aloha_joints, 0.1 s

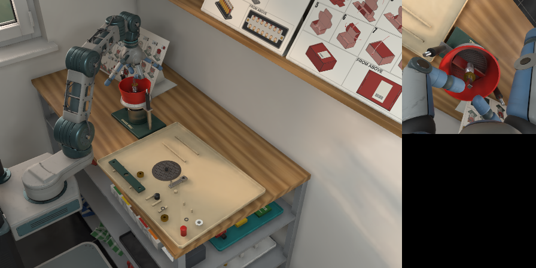R joints -13 -15 18 72 9 90 -66, 581 214 230, 0 0 -100, 9 100 0, 25, tips 0 -22 127, 124 0 138, 0 22 127, -124 0 138. Torso joints 566. Base. Camera -185 -1282 1263, 47 62 -63, 80 -60 1
[-0.228, -0.257, 0.315, 1.257, 0.161, 1.574, -1.153, 0.16, 0.000, -0.022, 0.127, 0.124, 0.000, 0.138, 0.000, 0.022, 0.127, -0.124, 0.000, 0.138, 0.566, 0.000, 0.000, 0.000]

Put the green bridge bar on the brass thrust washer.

[-0.293, -0.148, 0.297, 1.258, 0.053, 1.590, -1.088, 0.16, 0.000, -0.022, 0.127, 0.124, 0.000, 0.139, 0.000, 0.021, 0.127, -0.124, 0.000, 0.138, 0.566, 0.000, 0.000, 0.000]
